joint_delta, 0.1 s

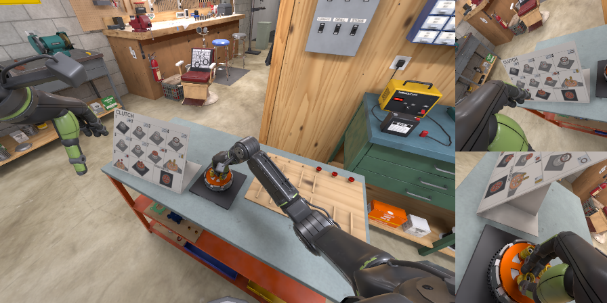R joints 36 14 -26 88 33 -78 -5, 561 -96 104, -2 1 -100, 83 55 -1, 9, tips 15 35 125, 24 57 125, 5 61 125, -10 43 56, -22 42 51. L joints 103 53 -66 122 81 -101 65, 424 194 426, 0 -1 -100, -100 0 0, 96, tips 15 12 123, 21 -106 124, 4 -106 125, -13 -107 122, -28 -104 102. Torso joints 462. Base. Camera 105 -18 657, 72 -17 -67, -22 -97 0

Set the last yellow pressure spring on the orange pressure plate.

R498500500498499505498491t498512496i500498499m501491496r501499500l500500500 B500500500
